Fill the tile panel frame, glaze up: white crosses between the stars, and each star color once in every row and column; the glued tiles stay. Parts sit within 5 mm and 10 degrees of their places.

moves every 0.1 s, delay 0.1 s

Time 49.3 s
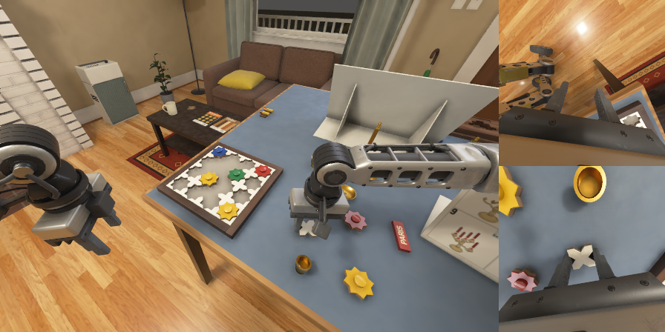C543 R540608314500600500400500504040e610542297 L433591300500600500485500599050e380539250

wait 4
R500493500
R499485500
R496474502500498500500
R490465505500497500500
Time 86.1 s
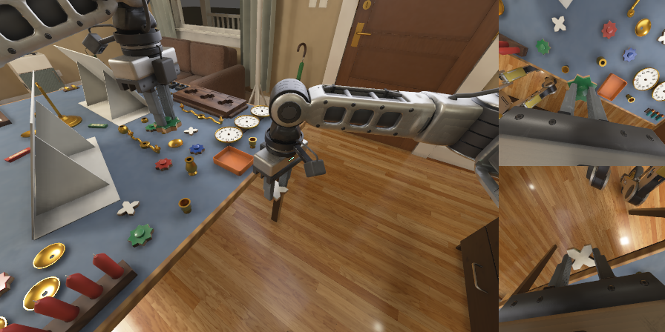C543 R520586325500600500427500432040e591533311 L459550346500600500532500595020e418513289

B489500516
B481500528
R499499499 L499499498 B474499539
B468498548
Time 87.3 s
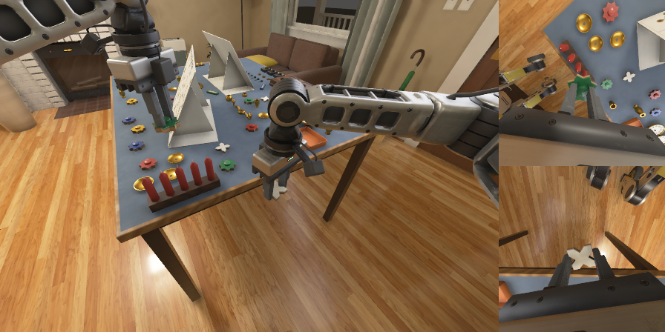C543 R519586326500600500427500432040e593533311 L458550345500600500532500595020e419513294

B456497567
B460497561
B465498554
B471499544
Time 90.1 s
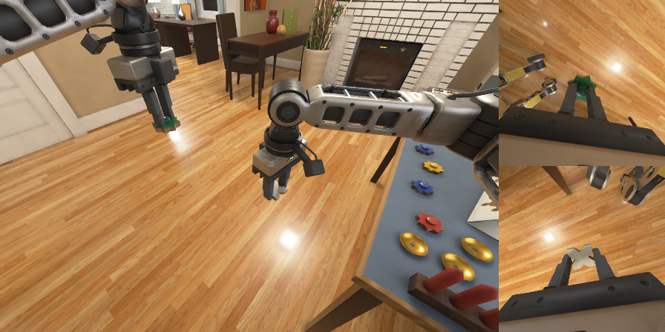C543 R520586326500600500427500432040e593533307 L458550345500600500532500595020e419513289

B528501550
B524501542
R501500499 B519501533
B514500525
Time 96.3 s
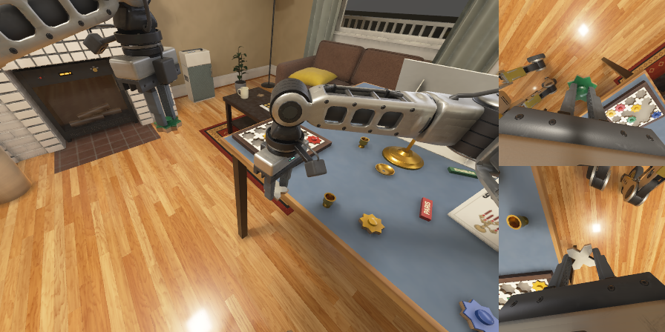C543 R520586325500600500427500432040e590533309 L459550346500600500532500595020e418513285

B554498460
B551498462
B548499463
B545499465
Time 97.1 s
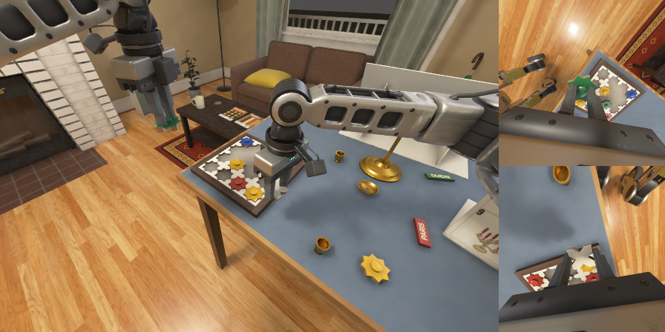C543 R520586325500600500427500432040e590533310 L459550346500600500532500595020e418513286

B530499477
B527499480
L500500500 B524500482
R499500500 B520500485
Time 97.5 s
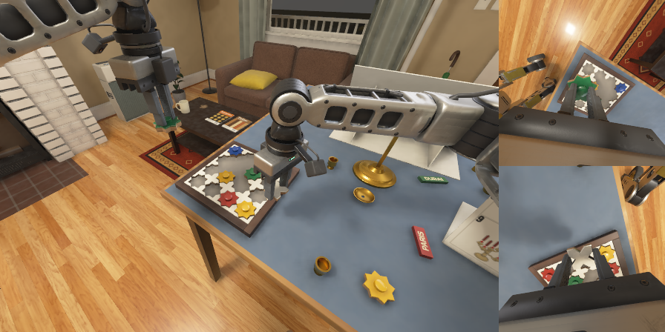C543 R520586325500600500427500432040e591533310 L459550346500600500532500595020e417513287

B516500487
B513500490
B510500493
B506500496
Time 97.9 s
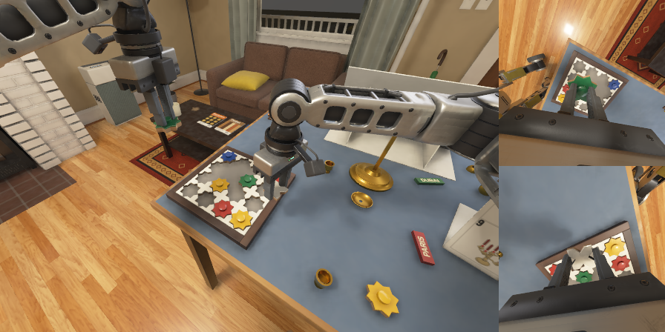C543 R520586326500600500427500432040e591533310 L459550346500600500532500595020e418513288

hold
L500499499
hold
hold
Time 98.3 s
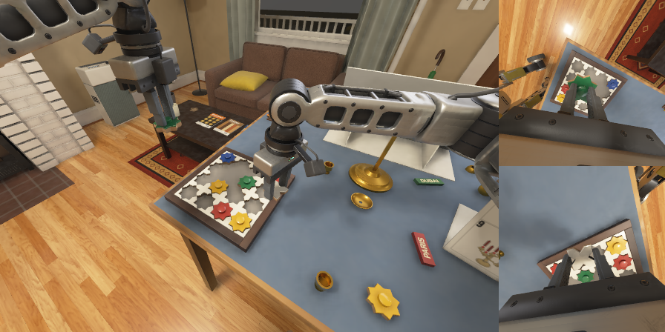C543 R520586326500600500427500432040e591533311 L459550346500600500532500595020e418513289

hold
R497500502500497500500
R494501505500494500500
R490502508500491500500
R487503511500487500500
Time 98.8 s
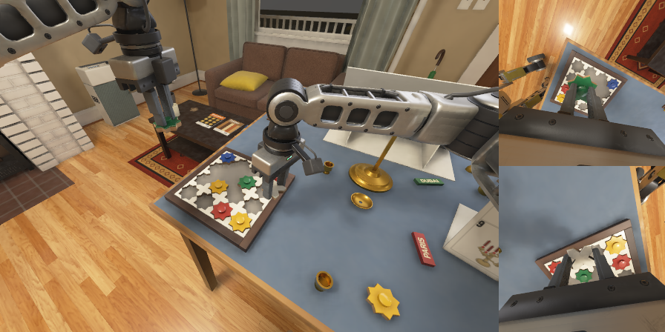C543 R519586327500600500430500429040e589533312 L459550346500600500532500595020e418513289

R484503513500484500500
R482503514500483500500
R482503514501483500500
R482503514501483500500
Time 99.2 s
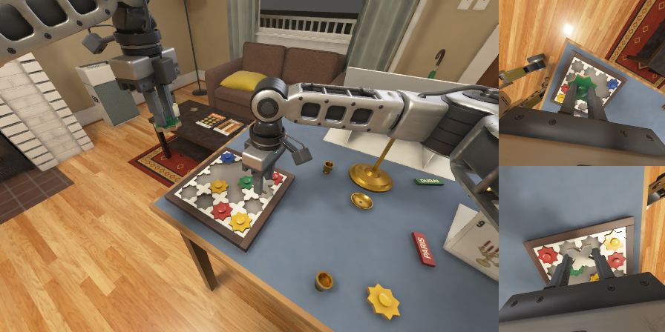C543 R512587332500600499448499415040e582534314 L459550346500600500532500595020e418513289

R482503514500483500500
R483503514500483500500
R483504514501483500500
R483504514501483500500
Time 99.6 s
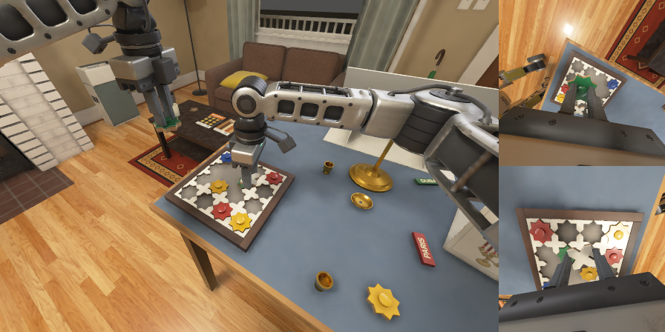C543 R504589338500600499472500404040e573535317 L459550346500600500532500595020e418513289

R483505514500483500500
R483507514500483500500
R485509512500483500500
R487511510501485501500
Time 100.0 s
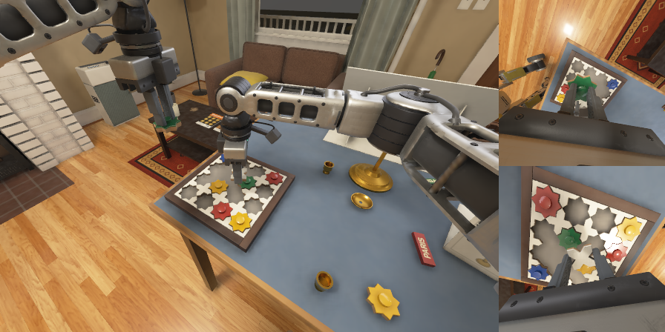C543 R496591344500600500498500400040e563536318 L459550346500600500532500595020e418513289

R491512507501488501500
R496511503500490500500e494501500
R499510501500493500500
R500509500
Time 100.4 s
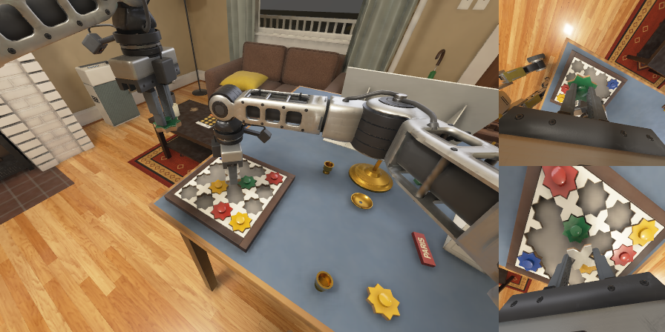C543 R492596347500600500518500402040e558537318 L459550346500600500532500595020e418513289

R500506500
hold
hold
R501503499
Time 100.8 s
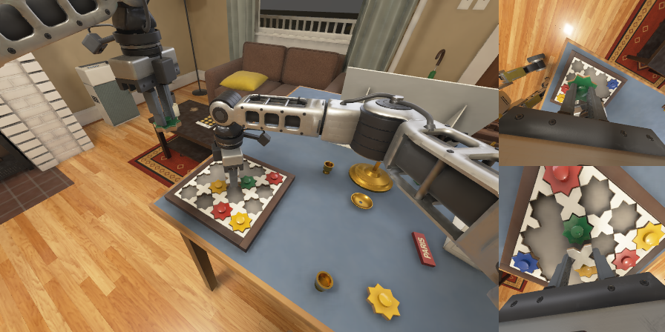C543 R492599348500600500520500402040e558538318 L459550346500600500532500595020e418513289

R501506499
R502508499500501500500
R501509500
R500509500
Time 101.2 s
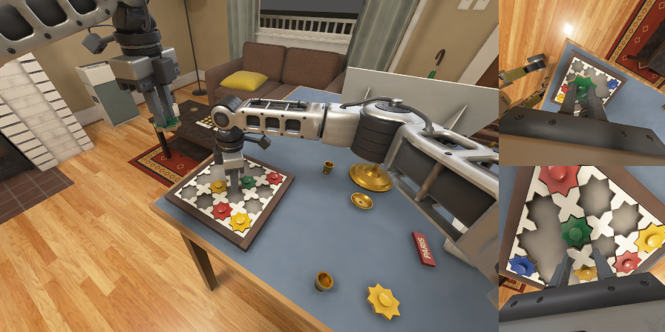C543 R493601347500600500520500402040e558539318 L459550346500600500532500595020e418513289

R500508500
R500508500
R500510500
R500512500
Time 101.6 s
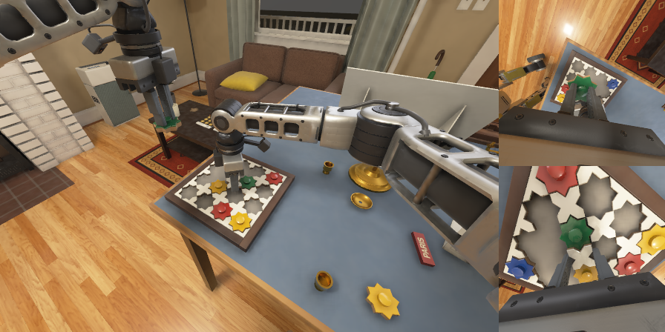C543 R493603348501600500519500402040e558541318 L459550346500600500532500595020e418513290

R500514500
hold
hold
hold
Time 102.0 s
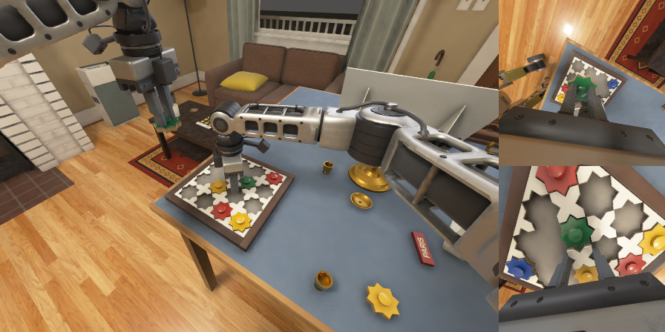C543 R492604348501600501519501402040e557541318 L459550346500600500532500595020e418513290

hold
R502498500
R502487500
R502488500
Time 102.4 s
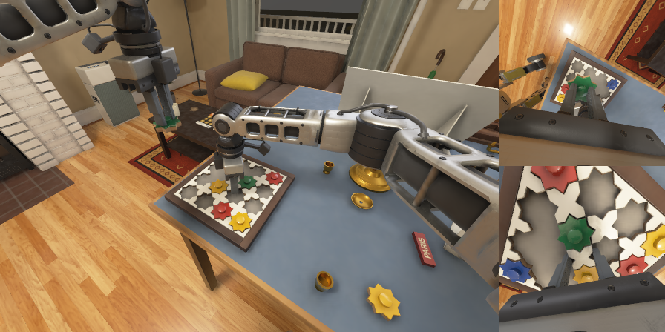C543 R492604347499600500520500402040e558542317 L459550346500600500532500595020e418513289

R501494500
hold
hold
hold
hold
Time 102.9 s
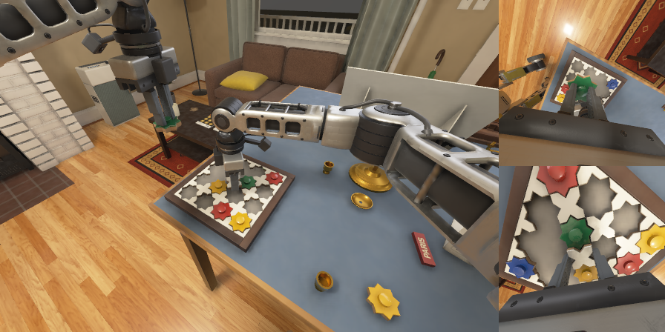C543 R493602347500600500519500402040e558540317 L459550346500600500532500595020e418513289

R499502500500499500500
R498504501500498500500
R499505501
R500503501
R499502500
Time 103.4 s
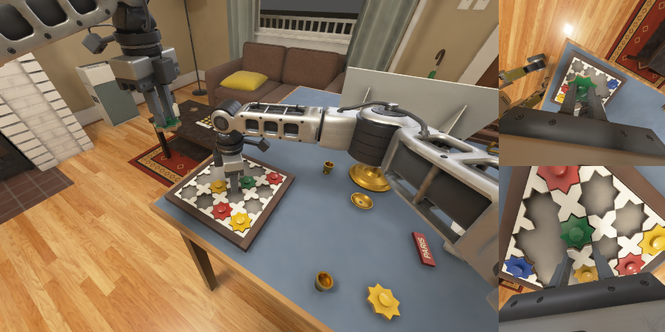C543 R492603347500600500521500402040e558541317 L459550346500600500532500595020e418513289

hold
hold
R501500499
hold
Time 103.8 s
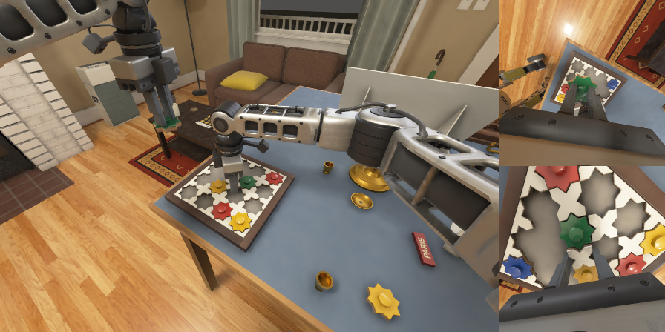C543 R492604347500600500521500402040e557541317 L459550346500600500532500595020e418513289

R501500500
R501501501
R500501501
R500503501
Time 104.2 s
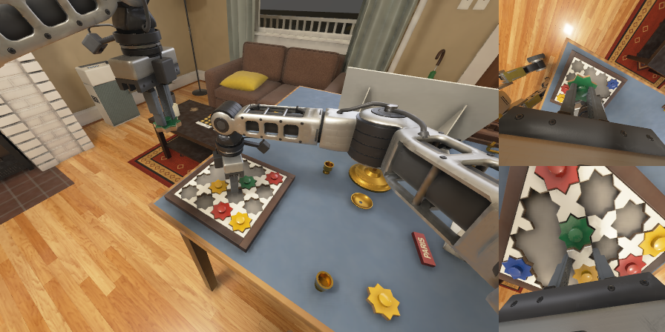C543 R492604347500600500521500402040e558542317 L459550346500600500532500595020e418513289

R500504500
R500505500
R500505500
hold
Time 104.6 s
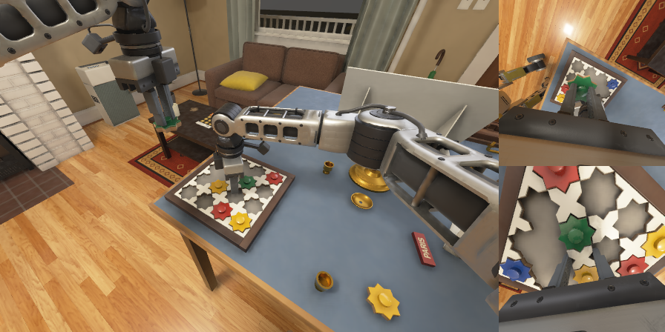C543 R492606348500600500521500402040e557542317 L459550346500600500532500595020e418513289

R500503500
hold
hold
R500503500500500499510
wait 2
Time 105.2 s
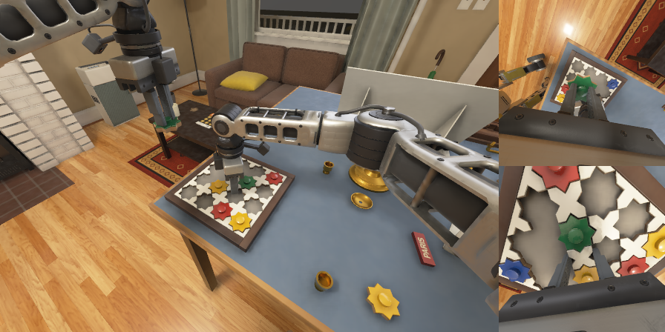C543 R492606348500600500521500402040e557543317 L459550346500600500532500595020e418513289

hold
R500498499 L500504500
R500492499 L500511499
R502482500 L501523497
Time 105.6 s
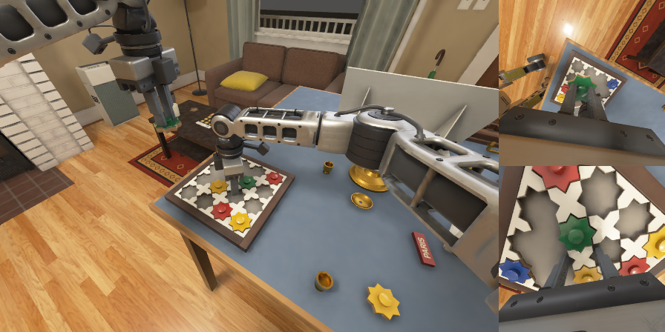C543 R492606347501600500521500402050e557542317 L459550346500600500532500595020e417513289

R505472500e508484502 L502535495
R515468498e517482502 L502545495500499500500
R528471495e530485500 L502550494
R538479493e539488497 L502551494
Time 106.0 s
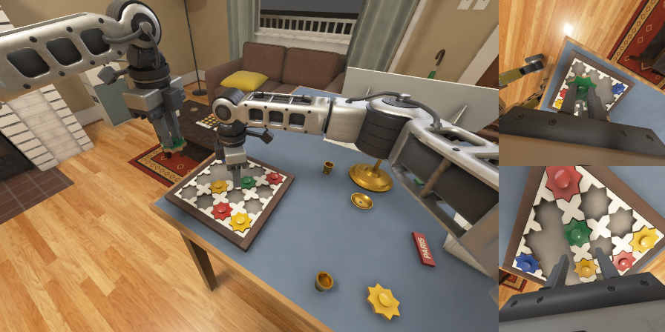C543 R496595347500600500521500402050e562537318 L460565344500600500532500595020e414521289

R540487493 L502549494
R536492494 L501544496
R530495495 L501537497500499500500
R522497497 L500527498
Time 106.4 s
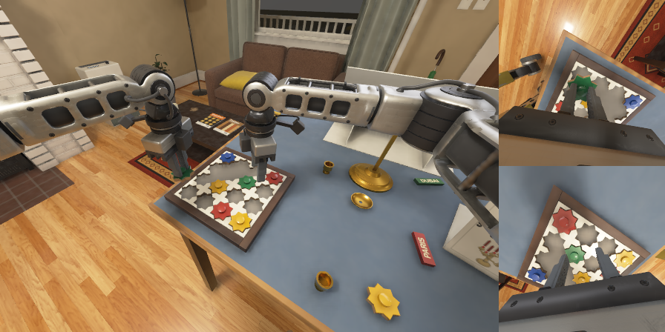C543 R512588344500600500521500402050e578533316 L460586341500600500531500595020e412531288

R515498498 L500518499
R509498498 L500510500
hold
L500501500
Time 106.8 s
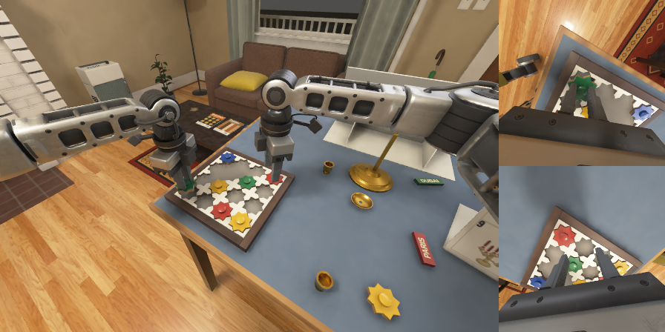C543 R519587343500600500521500402050e585533313 L460595341500600500530500595020e412535288

L500500500
hold
hold
L501502501
L501505501
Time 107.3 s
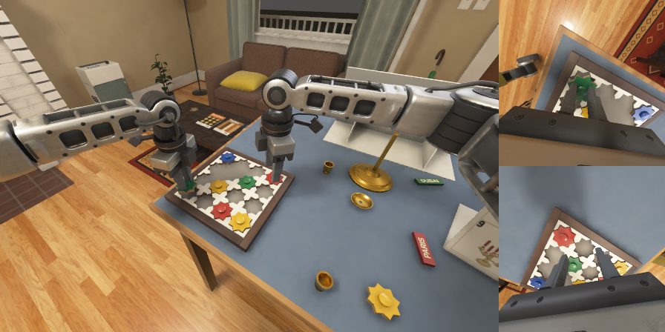C543 R519587343500600500521500402050e585533313 L460596341500600500530500595020e412535288

L500508500
L500509500
L500508501
L500507501
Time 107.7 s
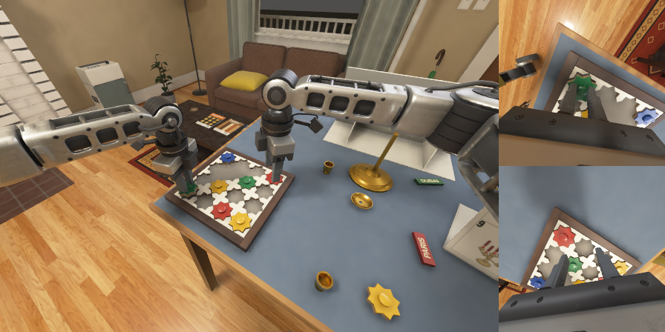C543 R519587343501600500521500402050e585533313 L461599341500600500530500595020e412537288

L500507500
L500506499
L500505500
L500504500
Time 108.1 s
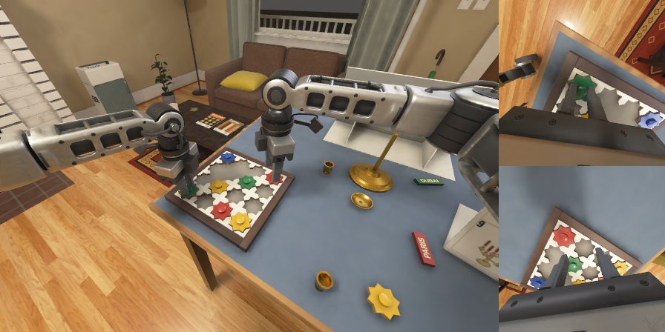C543 R519587343500600500521500402050e585533313 L461602341500600500530500595020e413538288

hold
hold
L500501500500500500514
hold
hold
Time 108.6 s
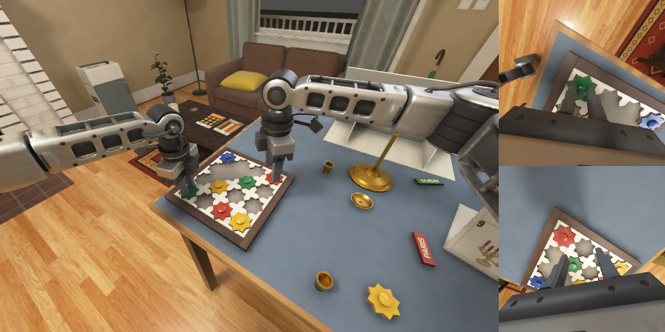C543 R519587343500600500521500402050e585533313 L461603341500600500530500595020e413539288

hold
L500500500
L500494500
L500487499500501500500
L499478495500503500500
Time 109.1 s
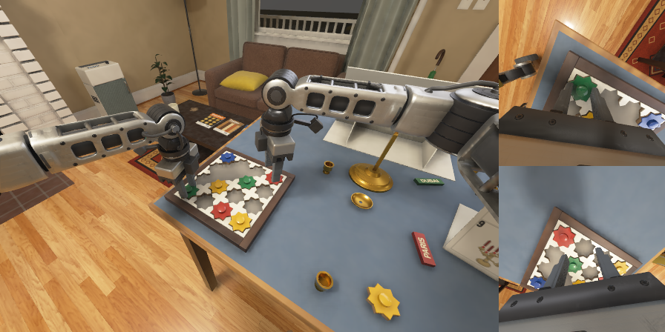C543 R519587343500600500521500402050e585533313 L461602341500600500531500595034e413538288

L498473488500507500500
L495475476500512500500
L493482464500515500500
L493488460500515500500
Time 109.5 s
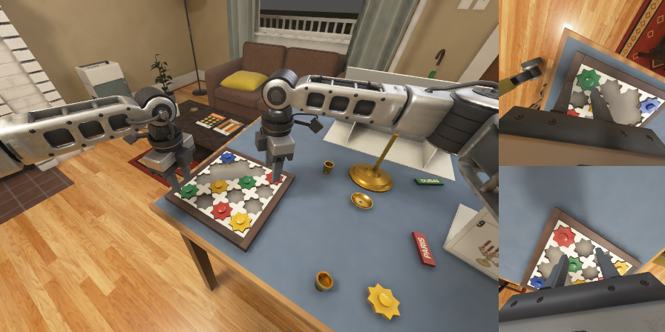C543 R519587343500600500521500402050e585533313 L460591335500600500541500591034e408533285

L494492462499513500500
L495495469499511500500
L496496475499509500500
L497497482499507500500
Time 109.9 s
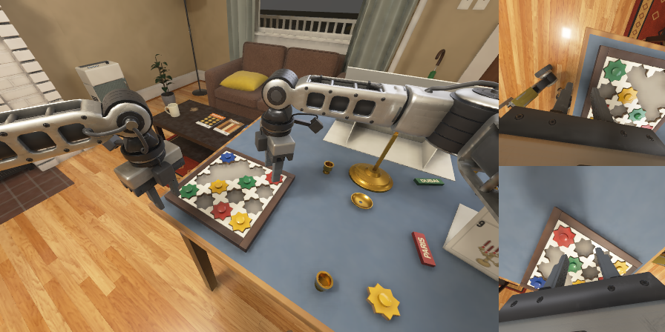C543 R519587343500600500521500402050e585533313 L457587319500600500558500581034e398532278

L498498489500504500500
L499500495500502500500
L500500498
hold
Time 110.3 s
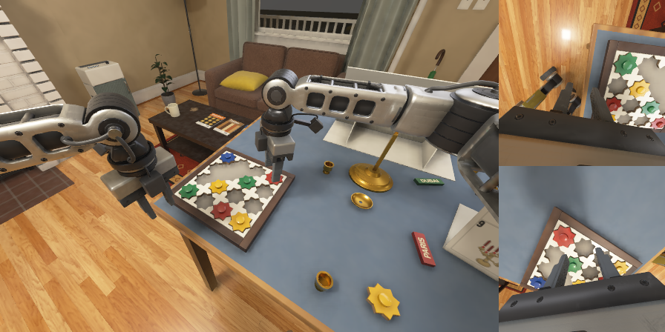C543 R519587343500600500521500402050e585533313 L456586314500600501564499577034e395531275

L500500500
hold
B498500497
B494500491
B490500484
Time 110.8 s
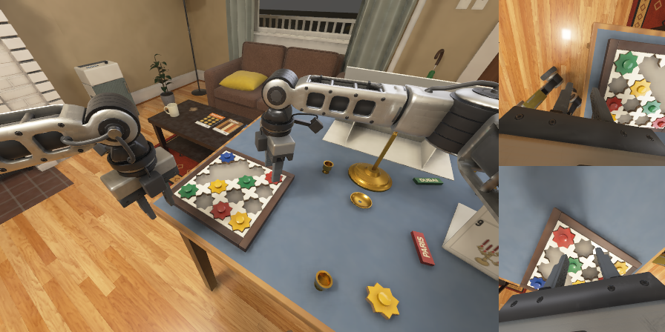C543 R519587343501600500521500402050e585533314 L456587314500600500564500577034e395531275

B486500477
R501500500 L501500500 B482501471
B478501465
B475501460
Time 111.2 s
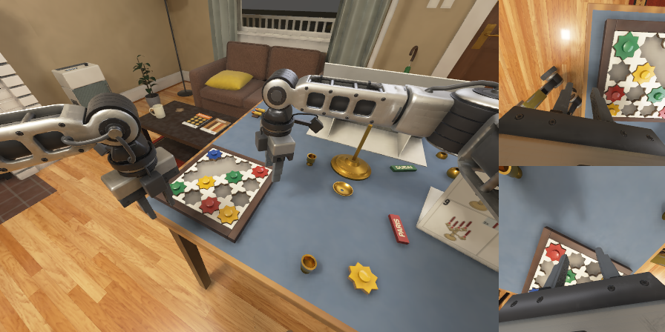C543 R519587343501600500521500402050e584533315 L456587314500600500564500577034e394531275

B472501454
B468501448
B465502443
R501500499 B462502439
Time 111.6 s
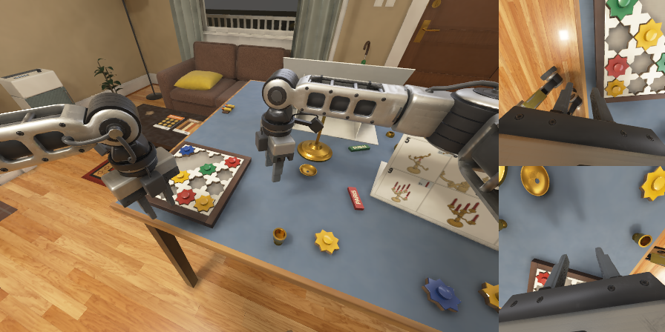C543 R519587343500600500521500402050e583533317 L456587314500600500564500577034e394531274

L500500500 B460502435
B458503431
B455503427
L500500500 B453503424
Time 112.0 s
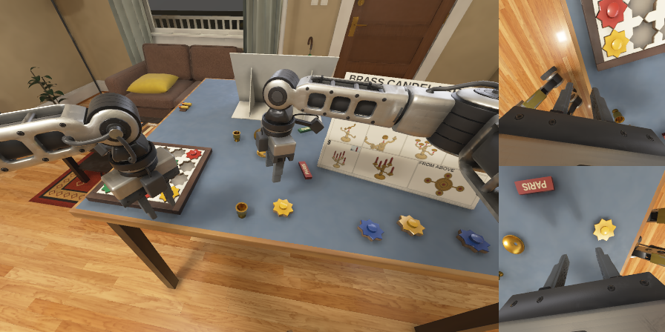C543 R520587343500600500521500402050e582533318 L456587314500600500564500577034e393531274

B452504422
B451504420
R500500500 B450504418
B449504417
